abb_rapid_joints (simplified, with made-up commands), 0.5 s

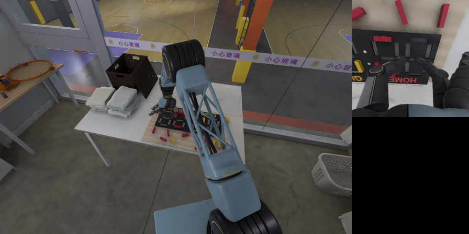R joints -10 54 -6 84 8 41 -65, 826 84 80, 1 0 -100, 41 91 0, 19, tips 0 -22 176, 30 124 157, 0 20 178, -30 125 157. Torso joints 423. Camera 19 188 928, 67 -13 -73, -19 -98 0
MoveAbsJ [-10.2,54.5,-6.2,84.1,7.7,41.5,-64.8], v10, fine, tool0;
g_MoveTo 19.2;
Set_thumb [0.0,-22.4,175.8];
Set_index [30.3,124.4,157.2];
Set_middle [0.0,20.1,178.0];
Set_ring [-30.3,124.7,157.0];
Set_torso [422.8];

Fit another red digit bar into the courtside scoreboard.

MoveAbsJ [-18.6,52.0,-7.1,90.7,9.0,37.4,-59.3], v300, fine, tool0;
g_MoveTo 19.3;
Set_thumb [0.0,-22.7,175.7];
Set_index [30.3,124.3,157.6];
Set_middle [0.0,19.7,178.2];
Set_ring [-30.3,123.9,157.4];
